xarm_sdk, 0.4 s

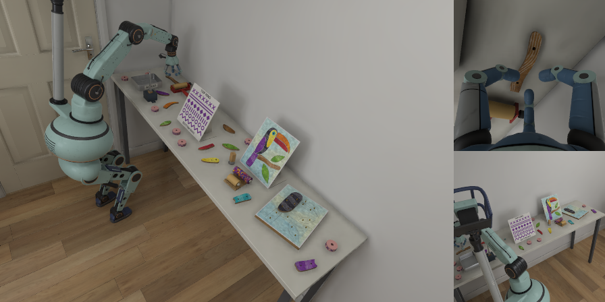R 621 115 44, 13 2 -99, 98 -17 13, 35, tips 0 -26 133, 22 13 133, -23 12 133. Base. Camera -633 -1353 981, 63 45 -63, 67 -73 15
arm.set_servo_cartesian([621.3, 114.5, 44.5, 172.8, -2.4, 80.5])
arm.set_gripper_position(210)
arm.move_thumb(0.0, -25.6, 132.9)
arm.move_index(21.8, 12.7, 132.6)
arm.move_middle(-22.6, 12.4, 132.6)
base.move(0.0, 0.0, 0.0)

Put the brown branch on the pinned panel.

arm.set_servo_cartesian([628.0, 118.6, 26.7, 180.1, 0.1, 79.7])
arm.set_gripper_position(209)
arm.move_thumb(0.0, -25.4, 132.8)
arm.move_index(22.0, 12.9, 132.8)
arm.move_middle(-22.8, 12.5, 132.8)
base.move(0.0, -0.1, 0.0)
